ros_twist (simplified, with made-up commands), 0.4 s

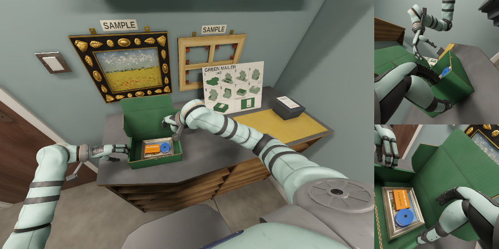R 446 -70 145, 5 9 -99, 89 45 9, 76, tips 12 -5 104, 18 84 105, 3 84 105. L 437 150 69, 6 -47 -88, -8 88 -47, 47, tips 13 -11 105, 18 -68 105, 3 -72 105. Base. Head -18 44. Camera 102 -25 567, 64 -22 -74, -31 -95 2

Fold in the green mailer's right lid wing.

right_twist: {linear: {x: 0.005, y: -0.126, z: 0.074}, angular: {x: 0.28, y: -0.34, z: 1.30}}
right_gripper: {position: 0.076}
right_thumb: {thumb_x: 0.000, thumb_y: 0.000, thumb_z: 0.000}
right_index: {index_x: 0.000, index_y: 0.000, index_z: 0.000}
right_middle: {middle_x: 0.000, middle_y: 0.000, middle_z: 0.000}
left_twist: {linear: {x: 0.000, y: -0.001, z: 0.000}, angular: {x: 0.00, y: 0.00, z: 0.00}}
left_gripper: {position: 0.030}
left_thumb: {thumb_x: 0.000, thumb_y: 0.000, thumb_z: 0.000}
left_index: {index_x: 0.000, index_y: 0.004, index_z: 0.001}
left_middle: {middle_x: -0.001, middle_y: 0.008, middle_z: -0.003}
cmd_vel: {linear: {x: 0.000, y: 0.000}, angular: {z: 0.000}}
head: {pan: 0.00, tilt: 0.00}
